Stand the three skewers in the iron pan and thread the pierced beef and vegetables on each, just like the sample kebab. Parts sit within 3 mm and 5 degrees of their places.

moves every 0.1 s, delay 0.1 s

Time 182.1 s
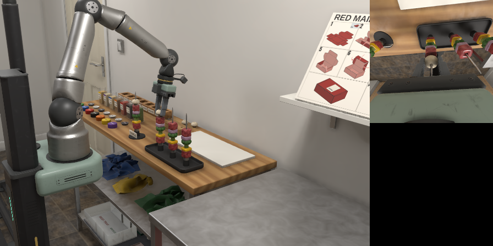C519 R476625646483598488557500418033e414519627

hold
hold
hold
R500500500500500500523
hold
hold
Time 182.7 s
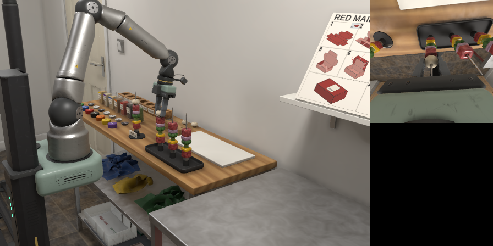C519 R476625646483598488557500418047e414519627

hold
R501500500
R506500504501501499500
R512501510502502498500
R519504522502504497500
R523508534503505495500
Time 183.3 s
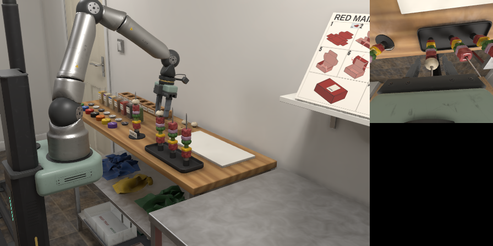C519 R479625648484598489556500417056e416520629

R522512545504506494500
R519514549504508494500
R516517552504509494500e504523531
R513519554504509493500
R510519554503508493500
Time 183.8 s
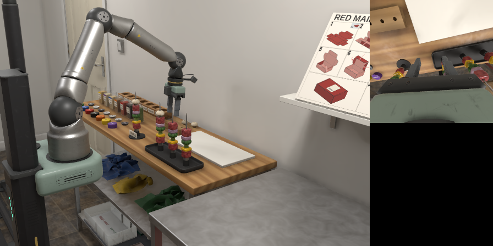C519 R490632672493600497544500410056e421531643

R510519553503508493500
R510520554503509493500
R511519554503509493500
R511519554502509494500
R511519553502509494500
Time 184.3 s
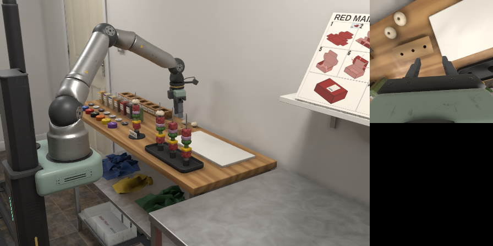C519 R497642701506600501529500404056e422547659

R510518553502509493500
R510517550502508493500
R509515543502507494500
R508512535501506495500
R505507523501504497500
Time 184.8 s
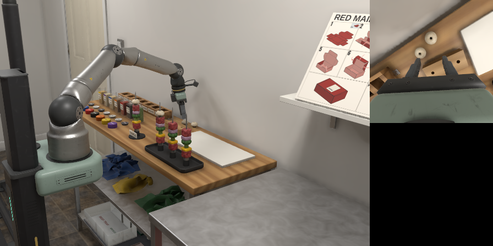C519 R503652728517598502513500401056e426569671

R502504514501502498500
R501501507
R501501503
hold
hold
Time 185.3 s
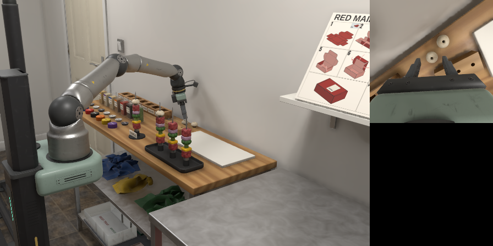C519 R504654736521598502509500400056e429577673

hold
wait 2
R500508500500501500500
R500516499e498509503
R500520499e497511504
R500518500
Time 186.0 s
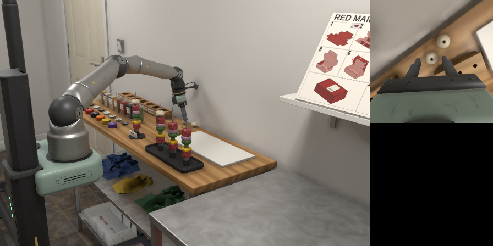C519 R504658736521598502508500400056e429579673

R500514500
R500509500
hold
hold
R500500500
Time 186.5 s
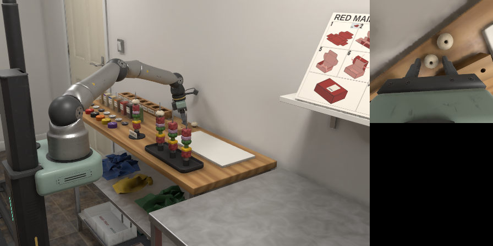C519 R504664736521598502508500400056e429583674

hold
R500500500500500500475
hold
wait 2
R500499500
R500493500
